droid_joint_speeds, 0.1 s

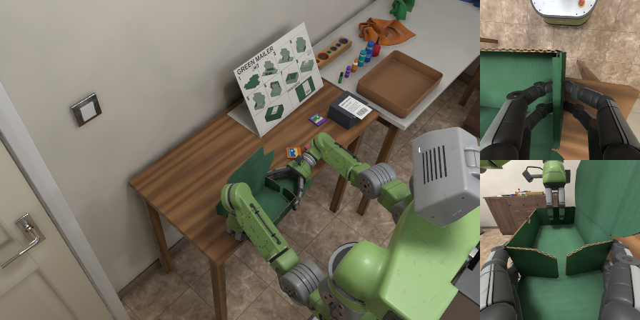R joints 19 5 58 10 119 -131 27, 519 -104 812, -1 97 -22, 100 1 0, 126, tips 19 -78 144, 18 83 143, -18 79 146, -18 -77 146. L joints -9 -15 82 40 57 -133 -26, 506 97 813, 1 -14 -99, -6 99 -14, 4, tips 19 11 144, 18 -9 142, -18 -9 142, -18 11 144. Torso joints 615. Base. Camera -10 659 2182, 42 -45 -79, -72 -69 0

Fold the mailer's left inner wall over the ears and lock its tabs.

[0.00, -0.01, 0.01, 0.00, 0.00, 0.00, 0.00, 0.00, 0.000, 0.000, 0.000, 0.000, -0.010, 0.000, 0.000, 0.034, -0.020, 0.000, 0.000, 0.000, 0.00, -0.01, 0.06, -0.02, 0.03, -0.04, 0.03, 1.00, 0.000, 0.000, 0.000, 0.000, 0.000, 0.000, 0.000, 0.000, 0.000, 0.000, 0.000, 0.000, 0.000, 0.000, 0.000, 0.00]
